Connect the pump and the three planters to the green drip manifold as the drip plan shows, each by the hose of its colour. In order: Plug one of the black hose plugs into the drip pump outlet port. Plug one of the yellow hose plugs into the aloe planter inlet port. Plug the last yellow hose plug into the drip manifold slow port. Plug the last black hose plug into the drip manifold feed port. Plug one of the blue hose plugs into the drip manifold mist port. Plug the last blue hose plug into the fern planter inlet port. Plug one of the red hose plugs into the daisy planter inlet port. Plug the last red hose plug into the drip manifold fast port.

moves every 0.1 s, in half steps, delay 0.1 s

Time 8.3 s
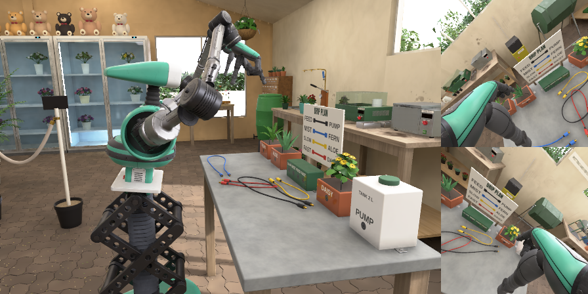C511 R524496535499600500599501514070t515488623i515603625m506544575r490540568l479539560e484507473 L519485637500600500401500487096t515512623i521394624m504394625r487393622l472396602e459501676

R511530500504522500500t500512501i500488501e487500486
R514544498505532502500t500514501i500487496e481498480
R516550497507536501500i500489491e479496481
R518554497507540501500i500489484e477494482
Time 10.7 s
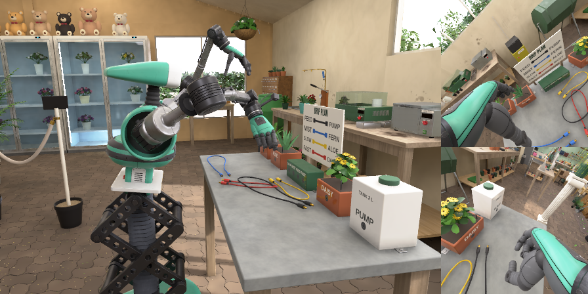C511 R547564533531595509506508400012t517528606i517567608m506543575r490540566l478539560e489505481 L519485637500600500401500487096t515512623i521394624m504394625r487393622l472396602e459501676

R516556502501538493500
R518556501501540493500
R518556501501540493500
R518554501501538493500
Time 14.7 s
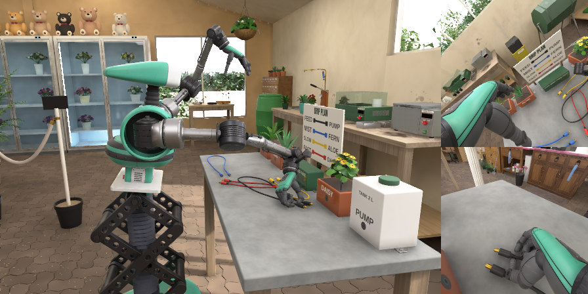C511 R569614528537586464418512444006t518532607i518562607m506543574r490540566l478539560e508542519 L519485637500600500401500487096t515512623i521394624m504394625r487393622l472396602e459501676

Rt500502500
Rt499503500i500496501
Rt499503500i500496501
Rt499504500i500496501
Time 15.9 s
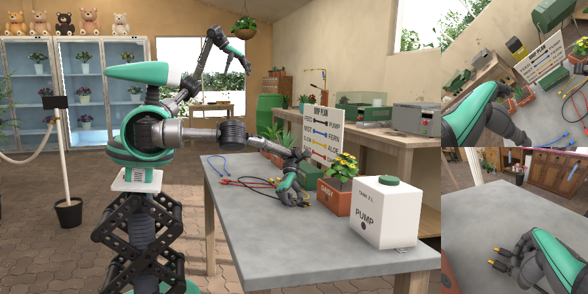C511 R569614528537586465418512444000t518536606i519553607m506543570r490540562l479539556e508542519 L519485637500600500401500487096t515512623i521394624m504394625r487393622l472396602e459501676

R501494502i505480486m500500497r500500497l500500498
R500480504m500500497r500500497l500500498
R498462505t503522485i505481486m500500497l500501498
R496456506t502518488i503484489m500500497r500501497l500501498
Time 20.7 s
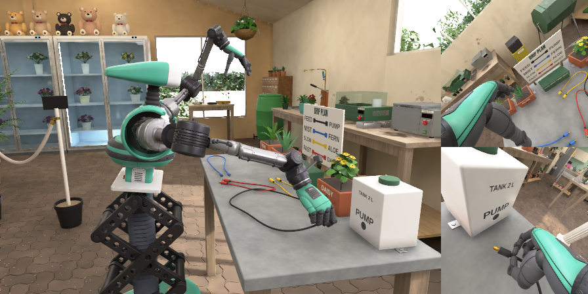C511 R574606474515597517554506416000t518537607i520553608m506545562r490543556l478542551e476533457 L519485637500600500401500487096t515512623i521394624m504394625r487393622l472396602e459501676

R482512529489462500500
R481518526489462500500
R485524520492472501500
R490528511
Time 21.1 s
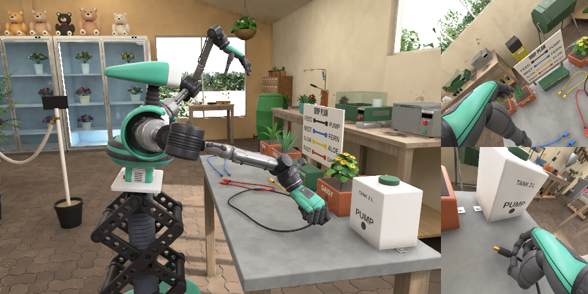C511 R570610479511599512573500432000t518537607i520553609m506545562r490543556l478542551e473534455 L519485637500600500401500487096t515512623i521394624m504394625r487393622l472396602e459501676

R496522506t501509494i501491494m500499502r500500501l500499501
Rt500501497i500501497m500499505r500499502l500500503
Rt499493500i498511499m500499510r500496506l500499505
Rt499491500i498513500r500498505l501498505
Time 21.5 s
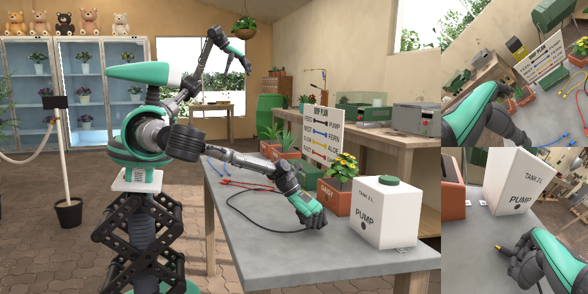C511 R569613480511599512574500433004t518533606i518560607m507544570r490540560l478541555e474535455 L519485637500600500401500487096t515512623i521394624m504394625r487393622l472396602e459501676

Rt499490501i498512501m500500506l500499503
R500500500t500495500i499505500r500500502l500500502
Rt500499500i500501500r500500502l500500502
R500500500i500499500r500500502
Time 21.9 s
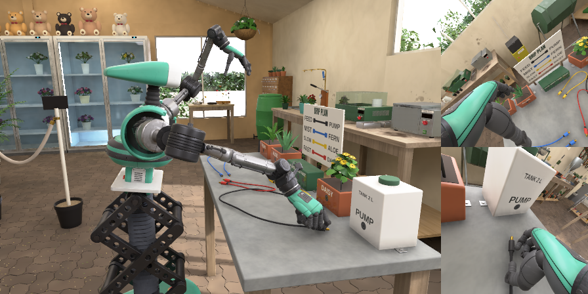C511 R569613480511599512574500433014t517526607i517568608m507544574r490540564l478540558e474535455 L519485637500600500401500487096t515512623i521394624m504394625r487393622l472396602e459501676

Rt500501500r500500502
Ri500499500r500500502l501500501
hold
Rl501499501
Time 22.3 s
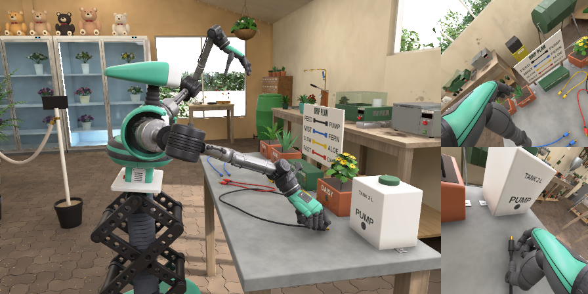C511 R569613480511599512574500433013t517527607i517567608m507544574r490540566l479539560e474535455 L519485637500600500401500487096t515512623i521394624m504394625r487393622l472396602e459501676

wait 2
R494484501
R485460500
R483450501
R483454501
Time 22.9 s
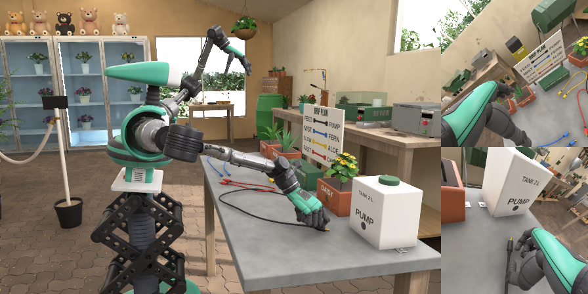C511 R568608480511599512574500433013t517527607i517567608m507544574r490540566l479539560e470534453 L519485637500600500401500487096t515512623i521394624m504394625r487393622l472396602e459501676

R489470500
hold
hold
R500500500
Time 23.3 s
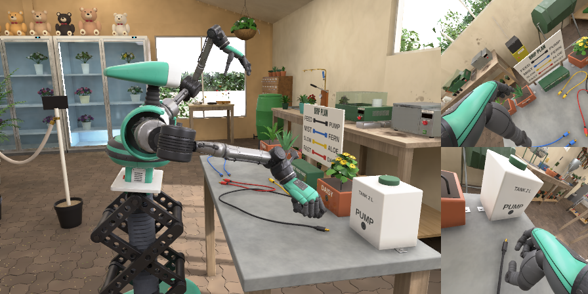C511 R566603480511599512574500433013t517527607i517567608m507544574r490540566l479539560e468534452 L519485637500600500401500487096t515512623i521394624m504394625r487393622l472396602e459501676

hold
R498498501499502498500
R498494501501510497500
R498490501505520496500
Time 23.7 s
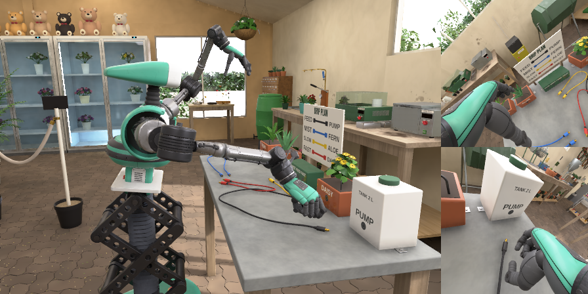C511 R566603480512599512573500432013t517527607i517567608m507544574r490540566l479539560e468534452 L519485637500600500401500487096t515512623i521394624m504394625r487393622l472396602e459501676

R498484501506530493500
R498482501505534491500
R498482501505536491500
R498482501505538491500
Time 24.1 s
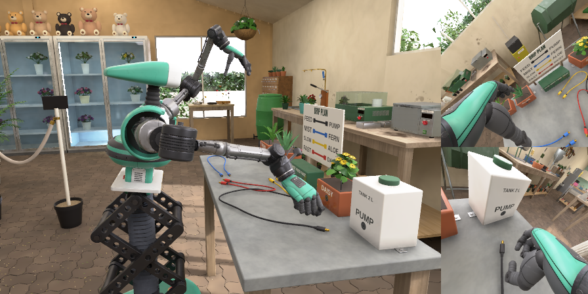C511 R566599480519597513557499418013t517527607i517567608m507544574r490540566l479539560e470534453 L519485637500600500401500487096t515512623i521394624m504394625r487393622l472396602e459501676

R499482503505538491500
R502484506502536490500
R507490506502536490500
R510498509502536490500e537488525
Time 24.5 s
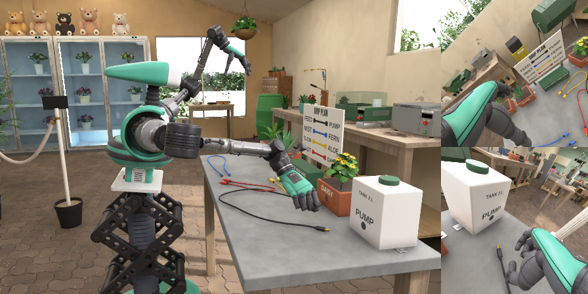C511 R566596481529595509533499406013t517527607i517567608m507544574r490540566l479539560e474532456 L519485637500600500401500487096t515512623i521394624m504394625r487393622l472396602e459501676

R508506509501536491500
R508512508501536491500
R505516507501538491500
R503518507501538491500
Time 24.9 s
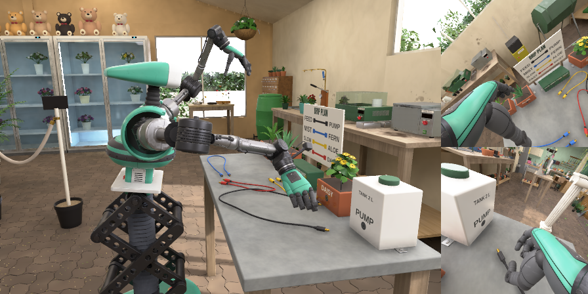C511 R569598482537593500504498400013t517527607i517567608m507544574r490540566l479539560e482531461 L519485637500600500401500487096t515512623i521394624m504394625r487393622l472396602e459501676

R503516507498536490500
R505518507498536490500
R505518507496536491500
R503518507496536491500
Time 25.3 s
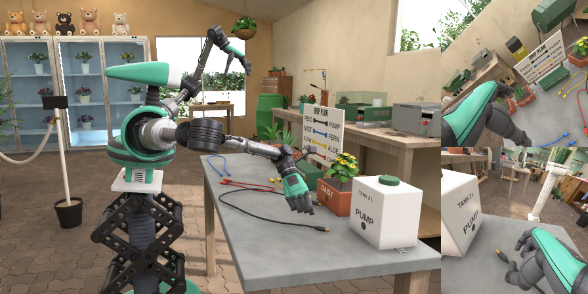C511 R570602483542590487477497403013t517527607i517567608m507544574r490540566l479539560e489533468 L519485637500600500401500487096t515512623i521394624m504394625r487393622l472396602e459501676

R503518507497536493500
R502520506497534493500
R504524505498526494500
R506524504498516496500
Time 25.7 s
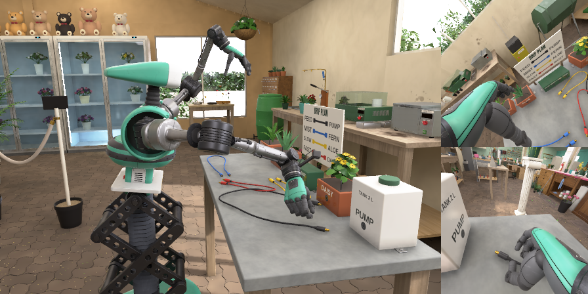C511 R571605483543587476457497410013t517527607i517567608m507544574r490540566l479539560e496536476 L519485637500600500401500487096t515512623i521394624m504394625r487393622l472396602e459501676

R503514503499508498500
hold
hold
hold
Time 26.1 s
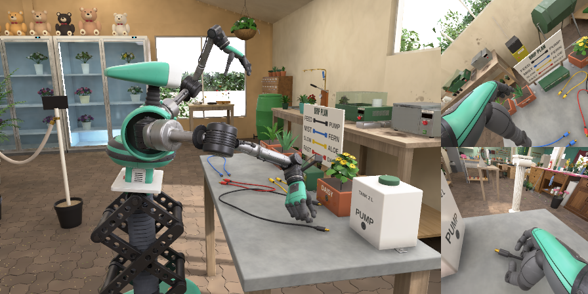C511 R571608484542587473452497413013t517527607i517567608m507544574r490540566l479539560e497538478 L519485637500600500401500487096t515512623i521394624m504394625r487393622l472396602e459501676

hold
R499498498
L500500500
hold
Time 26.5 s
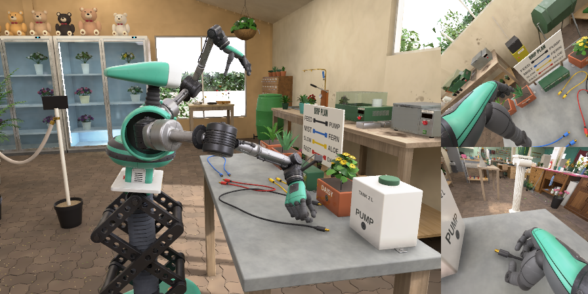C511 R571608483542587473452497412013t517527607i517567608m507544574r490540566l479539560e497538478 L519485637500600500401500487096t515512623i521394624m504394625r487393622l472396602e459501676

hold
R501510491504500505500
R500524480508500509500
R500532480512500512500
R499530487511498510500
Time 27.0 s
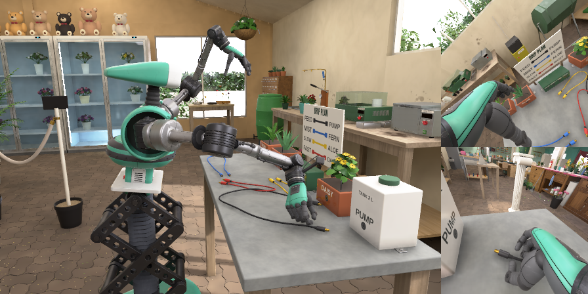C511 R571612481538590478452499412013t517527607i517567608m507544574r490540566l479539560e496539477 L519485637500600500401500487096t515512623i521394624m504394625r487393622l472396602e459501676

R499526494508498508500
R498524496
R500520500
R499522498501500502500
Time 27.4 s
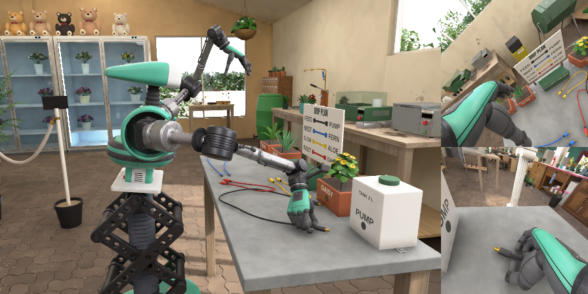C511 R571615480535592481452500412013t518528606i517566607m507544574r490540566l479539560e496540477 L519485637500600500401500487096t515512623i521394624m504394625r487393622l472396602e459501676

R499522498
hold
Ri499500502
Rt499501501i500500501
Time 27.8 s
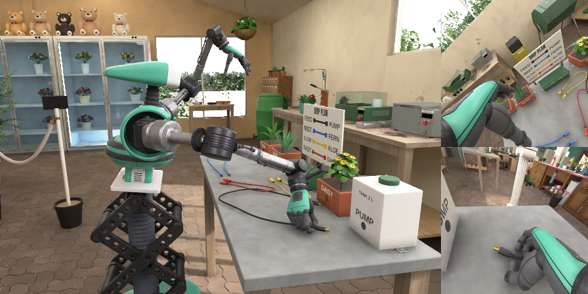C511 R571615480535592481453500412013t518527605i518566606m507544574r490540566l479539560e496541477 L518485637500600500401500487096t515512623i521394624m504394625r487393622l472396602e459501676

R500520500498500501500t499503500i500497500m500500497r500500498l500500498
R501508502490500491500t499504500r500500497
R502498506484500483500t499506499i500494499m500500497r500500497l501500497
R503496503487500486500t500513496i502489495m500500497r500500497
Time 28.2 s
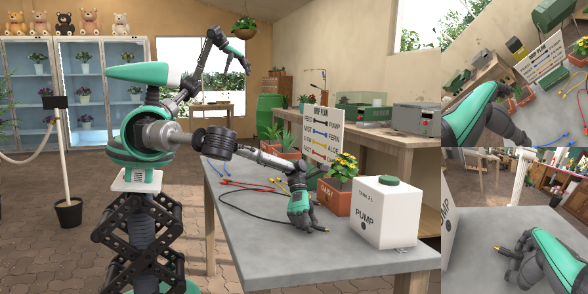C511 R571615481540589476453498412007t518531605i518563606m507544571r490540563l479539557e497541478 L519486637500600500401500487096t515512623i521394624m504394625r487393622l472396602e459501676

R501496502t501519492i503483491m500500497r500500497l501500497
R498496501t502517492i503485492m500500497r500500497
R498496501499500498500t502514493i501487494m500500497r500500497l500500498
Rt501511493i499490496m500500497r500501497l500500498
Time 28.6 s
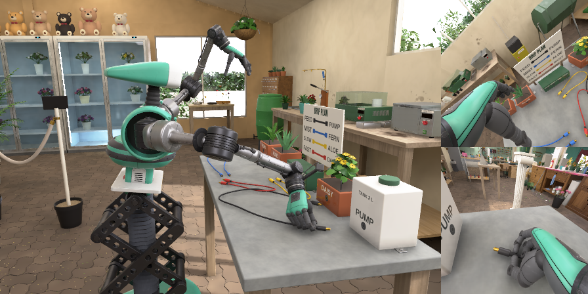C511 R572614481542587474453497412000t518542603i521553602m507544568r490540560l479539555e497541478 L519485637500600500401500487096t515512623i521394624m504394625r487393622l472396602e459501676

Rt501505498i500496501m500500497l500501498
Rm500500497r500501498l500501498
R500500500t501507497i501494499m500501498
R498490501t499498503i499502504m500500510r500499508l500499507
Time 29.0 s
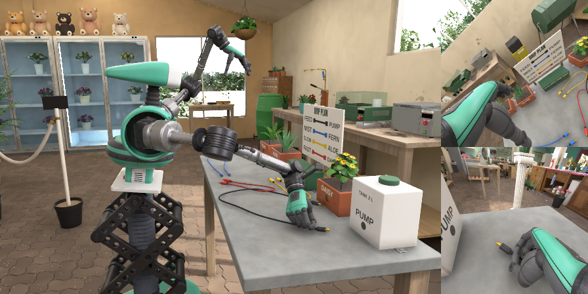C511 R571614481543586474453497412000t518543604i520552604m507544563r490541557l479540552e497540478 L519485637500600500401500487096t515512623i521394624m504394625r487393622l472396602e459501676

R497488499t499501503i499499504r500499509
Rt500503502i500498502
Ri501496499
Rt501506499i501495498
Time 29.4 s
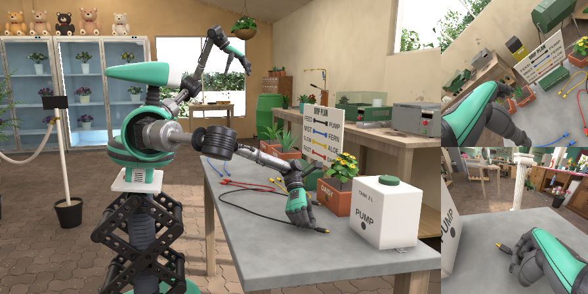C511 R571613481543587474453497412000t517542608i519553609m507544574r491540566l479539559e496540477 L519485637500600500401500487096t515512623i521394624m504394625r487393622l472396602e459501676

Rt501505496i500495497
Rt503514490i503487491m500500497r500501498l500501498
Rt505522483i505480484r500500497l501500497
Rt505523482i505479483m500500497l501500497
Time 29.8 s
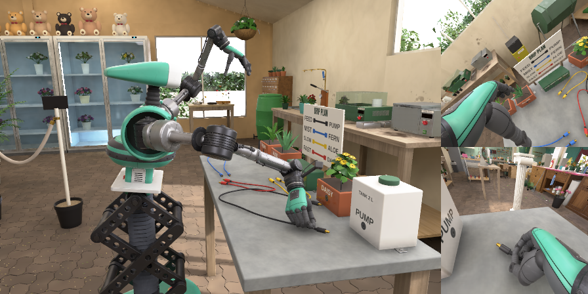C511 R571613481543587474453497412000t517543607i519552608m507544572r491540564l479539557e496540477 L519485637500600500401500487096t515512623i521394624m504394625r487393622l472396602e459501676

Rm500500497r500500497l501500498
Rm500500497r500500497l500500498
Rm500500497r499500497l500500498
Rm500500497r499500497l500500498
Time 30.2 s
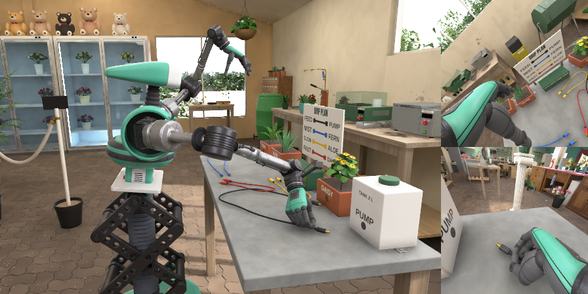C511 R571613481543587474453497412000t517543607i519552608m507544568r490540560l479539555e496540477 L519485637500600500401500487096t515512623i521394624m504394625r487393622l472396602e459501676

Rm500500497r500501497l500501498
Rm500500497l500501498
Rm500500497r500501498l500501498
Rm500501498r500501498
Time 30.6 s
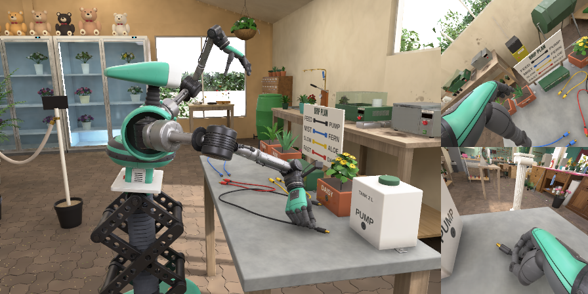C511 R571613481543587474453497412000t517543607i519552608m507544565r490541558l479540552e496540477 L519485637500600500401500487096t515512623i521394624m504394625r487393622l472396602e459501676

Rl500501499
Rr499502499
hold
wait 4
R499498498500498500500
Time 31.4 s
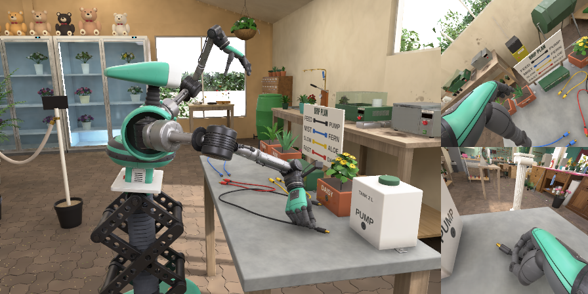C511 R571613481543587474453497412000t517543607i519552608m507545563r490543556l478542551e496540477 L519485637500600500401500487096t515512623i521394624m504394625r487393622l472396602e459501676

R498492490502490499500
R498486481504480498500
R499480472506472498500
R499478468508466499500
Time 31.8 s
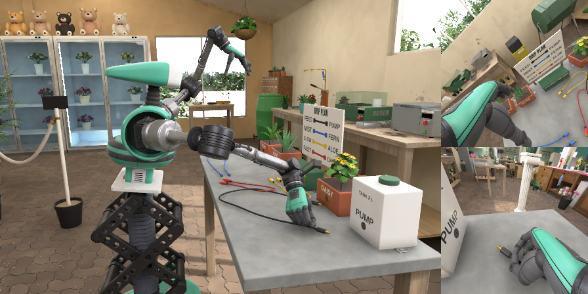C511 R571610478546587482464500407000t517543607i519552608m507545563r490543556l478542551e492538471 L519485637500600500401500487096t515512623i521394624m504394625r487393622l472396602e459501676

R500476465510464498500
R502476464508464499500t503514489i503486490m500500499r500501499l500501499
R505478465508464499500t502511492i502489493m500501497r500501498l500501498
R509480466509462501500t502508493i502492494r500501498
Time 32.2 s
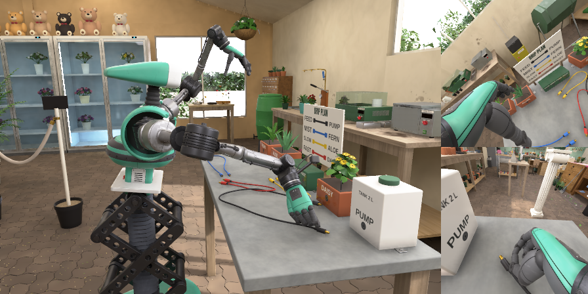C511 R572606472549587500489506401000t517543607i519552608m507545562r490543555l478542550e480536459 L519485637500600500401500487096t515512623i521394624m504394625r487393622l472396602e459501676

R514480468509462501500t501505495i501495496m500501497r500501498l500501498
R520484470510464502500t501501498i501499499r500501498
R526490474508464503500t501501499i501500500m500499502r500500501l501499502
R533496480508464503500m500498505r500499504l501498504
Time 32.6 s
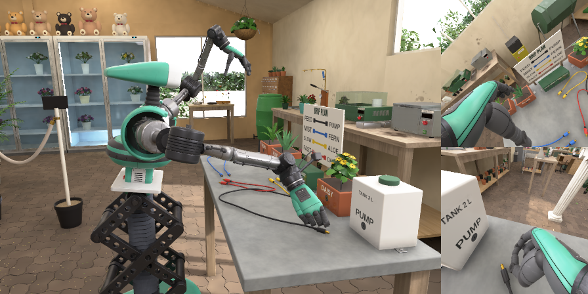C511 R576603466545587519516513402000t517541606i520553607m507546560r490544554l478543549e472536454 L519485636500600500401500487096t515512623i521394624m504394625r487393622l472396602e459501676

R540502487507468501500t500501499m499498506r500498505l501498504
R544508492505474502500i500499499m499499505r500498504l501499503
R541510500503486501500l501499502
R534510503m500500502r500500502l501499502
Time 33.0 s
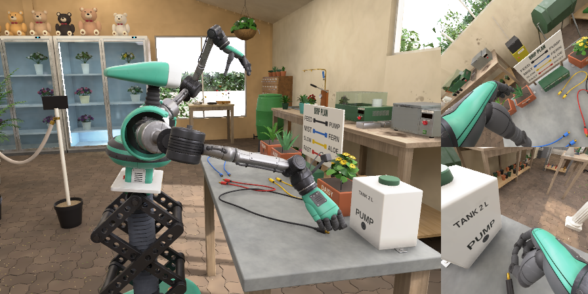C511 R584604465540587530533517407000t517541606i520553607m506544566r490541559l479541553e475536456 L519485636500600500401500487096t515512623i521394624m504394625r487393622l472396602e459501676

R519506505500500500500
Rl500500501
R500500500m500500501
hold
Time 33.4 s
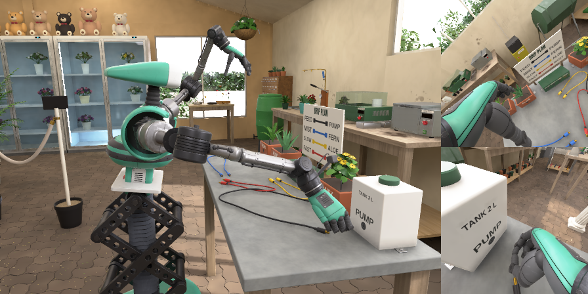C511 R587605465540587530533517407000t517541606i520553607m506544568r490542560l479540555e478537458 L519485637500600500401500487096t515512623i521394624m504394625r487393622l472396602e459501676

hold
R498490501499510498500t500497500i499503501m500500502r500499501l500500501
R497478503497520497500t500490501i499510501m500500504r500500502l500500502e507484506
R496468506495530498500t500485502i498515501m500500505r500500502l500500503e511480510
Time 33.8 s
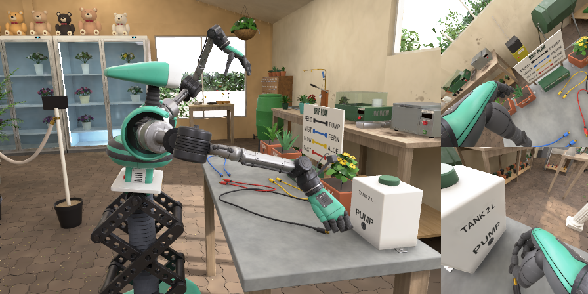C511 R587603465542587526527516405000t517537606i519557608m506544570r490541562l478540556e478536458 L519485636500600500401500487096t515512623i521394624m504394625r487393622l472396602e459501676

R495462509493534499500t500488500m500500504r500500502
R489466515493536499500r500500502l500500502
R487468521493536499500i499501499r500500502
R481478528493538499500t501500500
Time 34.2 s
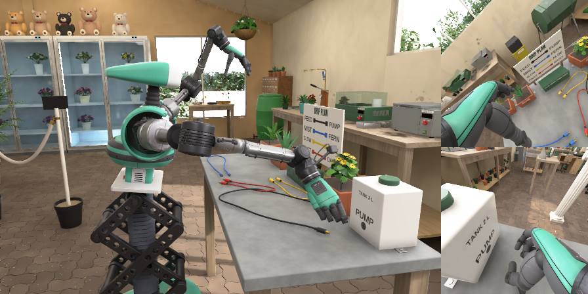C511 R584595468548587509499510401015t517526606i517568608m506544574r490541564l478540559e482533461 L519485637500600500401500487096t515512623i521394624m504394625r487393622l472396602e459501676

R476486530493538499500t500501500r500499501l501499501
R475496533494538501500i500499500r500499501
R476504534492536501500r500499501
R476512534492536501500t500501500i500499500
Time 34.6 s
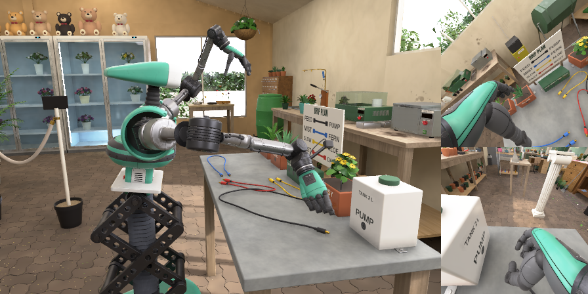C511 R579595474549587491473505404014t517527606i517567608m506544574r490540566l479539560e488532467 L519485637500600500401500487096t515512623i521394624m504394625r487393622l472396602e459501676

R477518532493536503500i500499500
R480520530494538502500
R480522528494538502500
R481524528493536505500
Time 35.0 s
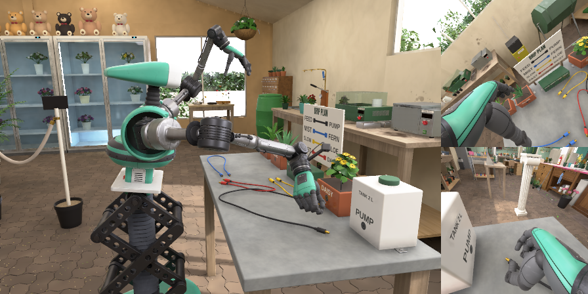C511 R575598478544587476451501413013t517527606i517567608m506544574r490540566l479539560e495534475 L519485637500600500401500487096t515512623i521394624m504394625r487393622l472396602e459501676

R482526525493534505500
R482528525495526504500
R483526520498518501500
R490514511
